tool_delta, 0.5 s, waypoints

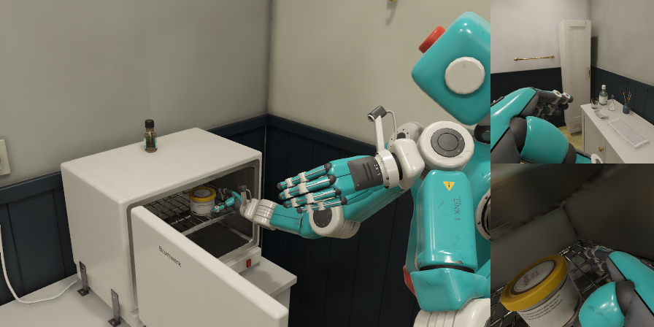R -72 568 1104, -98 16 6, 6 -2 100, 63, tips 10 -22 73, 14 83 74, 3 83 74, -8 84 72, -20 83 55. L 73 249 527, -73 54 43, 62 26 74, 63, tips 10 8 81, 14 -69 82, 3 -70 83, -8 -70 80, -19 -69 68. Camera 1593, 1 39 92, 100 -2 0

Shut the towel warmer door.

R501462438499502501500t500498497i500504496m500505497r500504497l499501499 L500501499500500500500
